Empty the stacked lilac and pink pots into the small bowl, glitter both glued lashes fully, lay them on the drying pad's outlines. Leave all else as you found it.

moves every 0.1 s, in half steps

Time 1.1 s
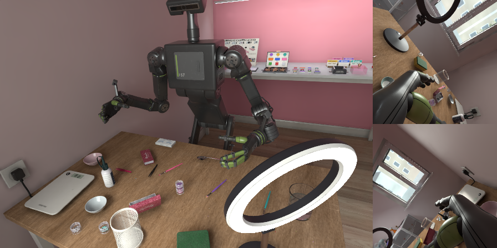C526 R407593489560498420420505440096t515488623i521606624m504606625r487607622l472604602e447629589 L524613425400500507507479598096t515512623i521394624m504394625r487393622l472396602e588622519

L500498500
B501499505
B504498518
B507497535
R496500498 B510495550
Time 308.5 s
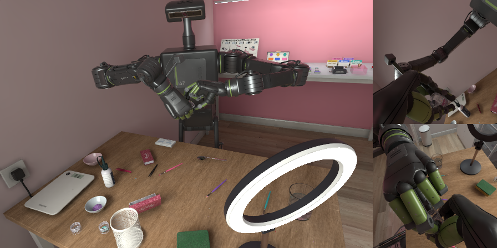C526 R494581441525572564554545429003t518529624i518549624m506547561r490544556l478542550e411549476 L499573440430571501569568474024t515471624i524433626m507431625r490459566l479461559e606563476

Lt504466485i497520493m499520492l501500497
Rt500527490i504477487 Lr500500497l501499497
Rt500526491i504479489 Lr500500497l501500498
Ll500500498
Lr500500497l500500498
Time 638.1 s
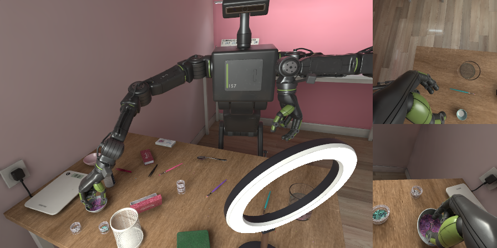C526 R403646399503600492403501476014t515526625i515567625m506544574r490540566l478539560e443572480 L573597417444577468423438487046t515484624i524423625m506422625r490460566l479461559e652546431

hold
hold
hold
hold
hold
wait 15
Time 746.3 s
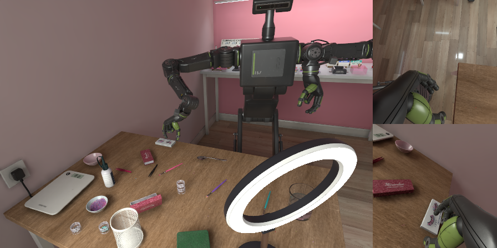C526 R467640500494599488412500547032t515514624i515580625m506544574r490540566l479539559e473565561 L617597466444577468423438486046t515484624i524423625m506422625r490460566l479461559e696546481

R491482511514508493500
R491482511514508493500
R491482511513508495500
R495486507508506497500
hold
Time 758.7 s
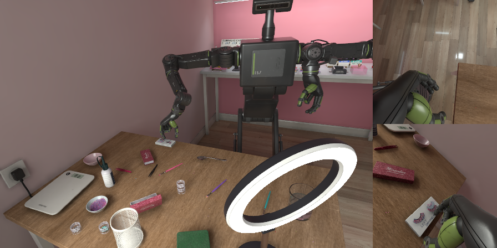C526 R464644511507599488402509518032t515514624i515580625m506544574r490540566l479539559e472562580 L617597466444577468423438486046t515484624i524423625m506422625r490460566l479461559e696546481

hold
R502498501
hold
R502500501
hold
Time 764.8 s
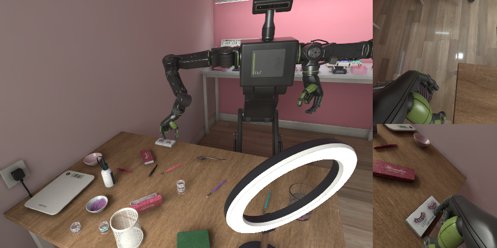C526 R464646511507599488402509518032t515514624i515579625m506544574r490540566l479539559e472562579 L617597466444577468423438486046t515484624i524423625m506422625r490460566l479461559e696546481

hold
hold
hold
hold
hold
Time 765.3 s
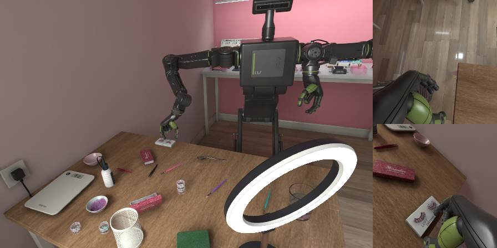C526 R464646511507599488402509518032t515514624i515579625m506544574r490540566l479539559e472562579 L617597466444577468423438486046t515484624i524423625m506422625r490460566l479461559e696546481

R501496503
R500494504
R500494506
R497496507
R493496508
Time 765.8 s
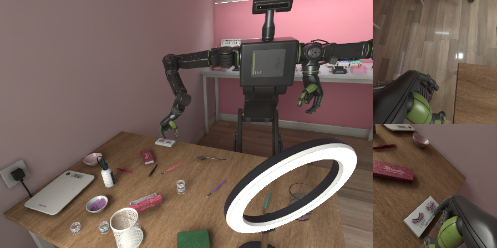C526 R463645512507599488402509518032t515514624i515579625m506544574r490540566l479539559e472562580 L617597466444577468423438486046t515484624i524423625m506422625r490460566l479461559e696546481

R488498508
R490498504
R492498503
R496498500
R498498499
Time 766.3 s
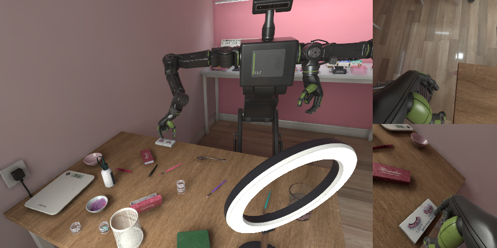C526 R460645513507599488402509518032t515514624i515579625m506544574r490540566l479539559e472562582 L617597466444577468423438486046t515484624i524423625m506422625r490460566l479461559e696546481

R499496497
R499496497
hold
R501498498
hold
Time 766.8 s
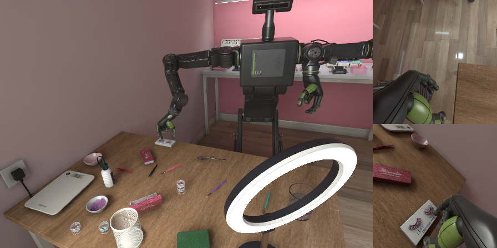C526 R460645512507599488402509518032t515514624i515579625m506544574r490540566l479539559e472562581 L617597466444577468423438486046t515484624i524423625m506422625r490460566l479461559e696546481

hold
hold
R500496500
hold
R499498497
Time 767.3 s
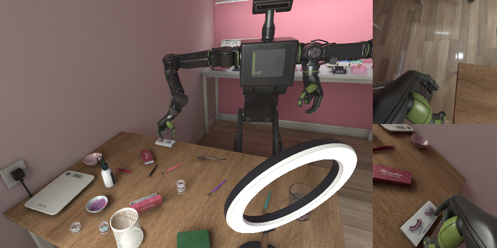C526 R460645512507599488402509518032t515514624i515579625m506544574r490540566l479539559e472562581 L617597466444577468423438486046t515484624i524423625m506422625r490460566l479461559e696546481

R499498497
hold
R501496498
hold
hold
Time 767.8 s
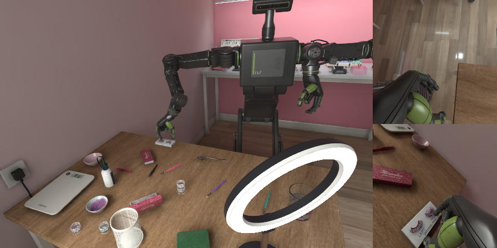C526 R459645511507599488402509518032t515514624i515579625m506544574r490540566l479539559e472562580 L617597466444577468423438486046t515484624i524423625m506422625r490460566l479461559e696546481

hold
hold
hold
R505498504
R506498507
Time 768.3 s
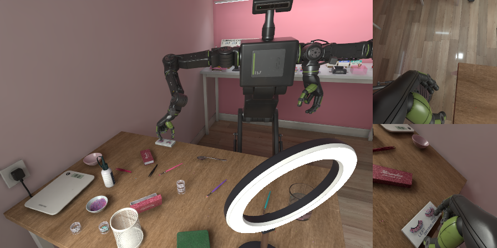C526 R459645511507599488402509518032t515514624i515579625m506544574r490540566l479539559e472562580 L617597466444577468423438486046t515484624i524423625m506422625r490460566l479461559e696546481

R510496506
R513496505
R512498503
R509498499
R506498496
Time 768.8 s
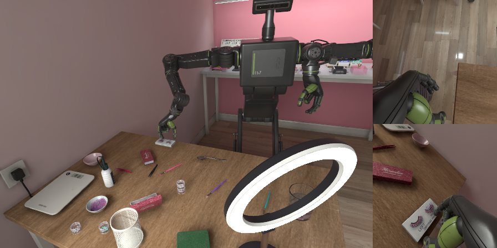C526 R462645512507599488402509518032t515514624i515579625m506544574r490540566l479539559e472562581 L617597466444577468423438486046t515484624i524423625m506422625r490460566l479461559e696546481

hold
R501496498
R498496499
R498498499
R498498499
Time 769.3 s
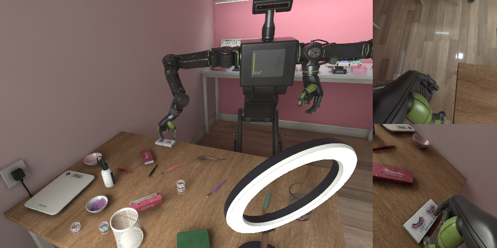C526 R461645511507599488402509518032t515514624i515579625m506544574r490540566l479539559e472562580 L617597466444577468423438486046t515484624i524423625m506422625r490460566l479461559e696546481

R498496499
R498496499
hold
hold
hold
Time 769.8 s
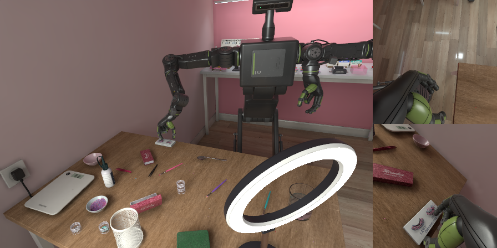C526 R460645510507599488402509518032t515514624i515579625m506544574r490540566l479539559e472562580 L617597466444577468423438486046t515484624i524423625m506422625r490460566l479461559e696546481

hold
hold
hold
hold
hold
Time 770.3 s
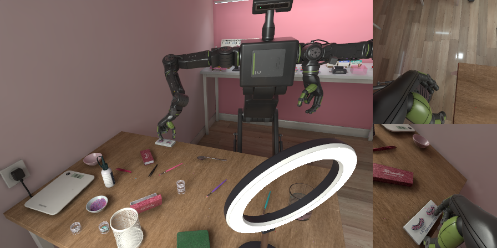C526 R460645510507599488402509518032t515514624i515579625m506544574r490540566l479539559e472562580 L617597466444577468423438486046t515484624i524423625m506422625r490460566l479461559e696546481

hold
R501498498502500501500
R499498497
hold
R500496500
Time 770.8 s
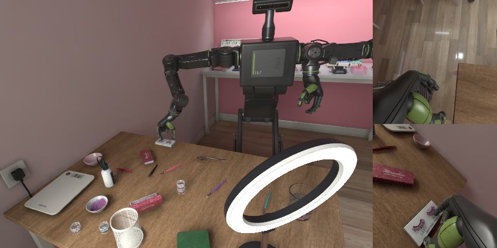C526 R460646510507599489402508518032t515514624i515579625m506544574r490540566l479539559e472563579 L617597466444577468423438486046t515484624i524423625m506422625r490460566l479461559e696546481

R500496500
hold
hold
hold
hold
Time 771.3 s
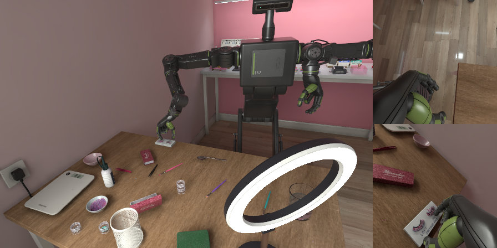C526 R460645510507599489402508518032t515514624i515579625m506544574r490540566l479539559e472563579 L617597466444577468423438486046t515484624i524423625m506422625r490460566l479461559e696546481

hold
hold
hold
hold
hold
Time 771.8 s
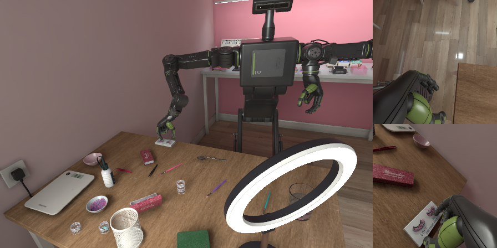C526 R460645510507599489402508518032t515514624i515579625m506544574r490540566l479539559e472563579 L617597466444577468423438486046t515484624i524423625m506422625r490460566l479461559e696546481

R503496503498500499500
hold
R504494506
R508490507
R508484507
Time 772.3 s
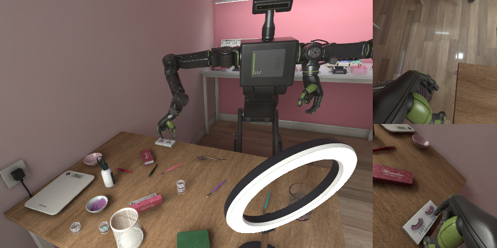C526 R461644511507599488402509518032t515514624i515579625m506544574r490540566l479539559e472562580 L617597466444577468423438486046t515484624i524423625m506422625r490460566l479461559e696546481

R506478507
R505472504
R505464504
R504460502
R504462500
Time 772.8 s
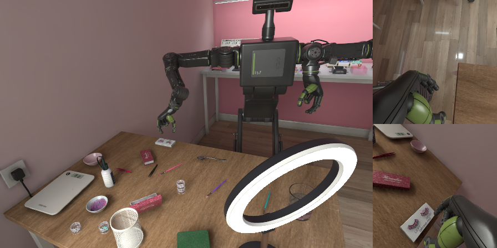C526 R461636512507599488402509518032t515514624i515579625m506544574r490540566l479539559e472560584 L617597466444577468423438486046t515484624i524423625m506422625r490460566l479461559e696546481

R504476502
hold
hold
hold
R503466499498498504500t500488500i500512500
R504438495499496508500t500477500i500520501
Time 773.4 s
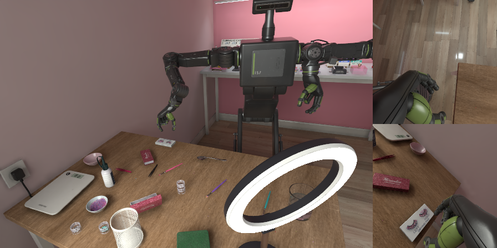C526 R462632511506599488402508517035t515512624i515582625m506544574r490540566l479539559e473559585 L617597466444577468423438486046t515484624i524423625m506422625r490460566l479461559e696546481

R507434492499490513500t500475499i500524499
R509444489501486518500i501515498
R510454485502484522500
R512460481501480524500
R514464482500478526500
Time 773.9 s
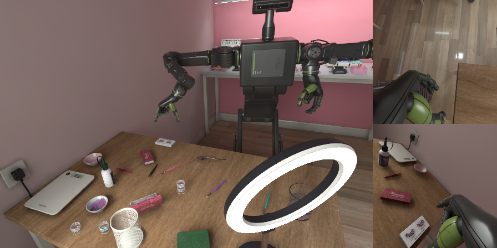C526 R463617508490599488400491504071t515488623i515605624m506544574r490540566l479539559e473559585 L617597466444577468423438486046t515484624i524423625m506422625r490460566l479461559e696546481

R514466482499480528500
R514466482499480528500
R514464482500478526500
R514464482499478528500
R514466482499480528500
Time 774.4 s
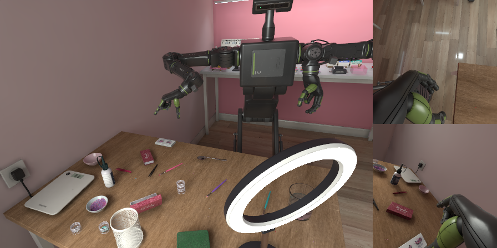C526 R465609503470594485406468486072t515488623i515605624m506544574r490540566l479539559e472560582 L617597466444577468423438486046t515484624i524423625m506422625r490460566l479461559e696546481

R513468484500480526500
R513466484500478526500
R513466484499478528500
R513468484498480525500
R508480490498488514500
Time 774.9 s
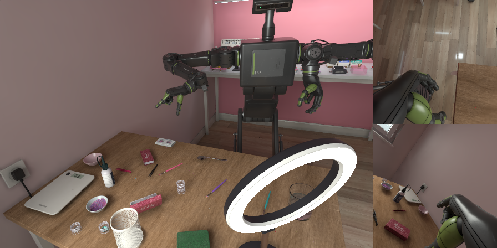C526 R468599497449583476424444467072t515488623i515605624m506544574r490540566l479539559e472560581 L617597466444577468423438486046t515484624i524423625m506422625r490460566l479461559e696546481

hold
R501498503
hold
hold
hold
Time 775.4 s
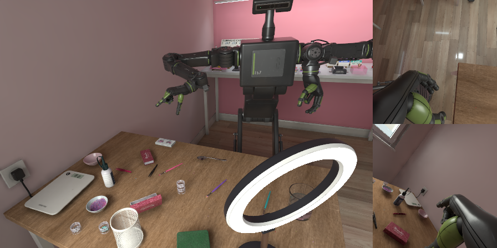C526 R468598496448582475426442466072t515488623i515605624m506544574r490540566l479539559e472560581 L617597466444577468423438486046t515484624i524423625m506422625r490460566l479461559e696546481

hold
hold
hold
hold
hold
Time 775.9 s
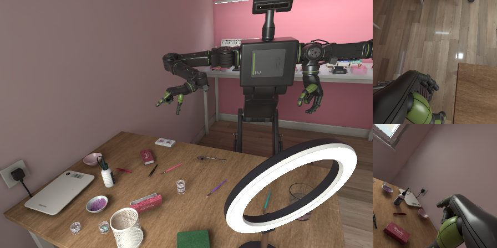C526 R468598496448582475426442466072t515488623i515605624m506544574r490540566l479539559e472560581 L617597466444577468423438486046t515484624i524423625m506422625r490460566l479461559e696546481

done
